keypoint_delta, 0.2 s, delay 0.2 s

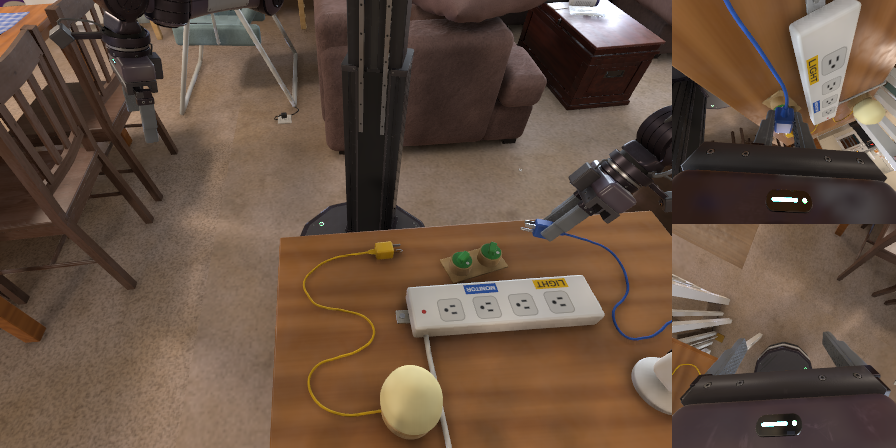R -375 395 594, -21 97 -14, -56 0 83, 110. L 343 523 414, -57 81 -13, -31 -35 -88, 25. Base. Camera 1382, -4 77 64, 100 5 0

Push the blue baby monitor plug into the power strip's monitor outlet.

R500500500 L480479455473481538472477471 B500500500
